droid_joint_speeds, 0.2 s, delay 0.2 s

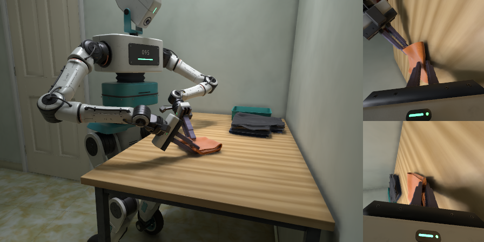R joints 26 47 -47 102 80 -38 -124, 503 -93 803, 40 72 -57, -31 -48 -82, 10. L joints 57 34 -103 125 -3 -67 -8, 426 1 808, 68 -40 -61, -53 30 -79, 18. Torso joints 344. Base. Camera 997 -857 1120, -58 79 -22, 80 59 2

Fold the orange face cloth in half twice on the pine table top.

[0.00, 0.00, 0.00, 0.00, 0.00, 0.00, 0.00, 0.96, 0.07, -0.02, 0.05, 0.00, 0.12, -0.01, -0.04, 0.72, 0.000, 0.000, 0.000, 0.00]
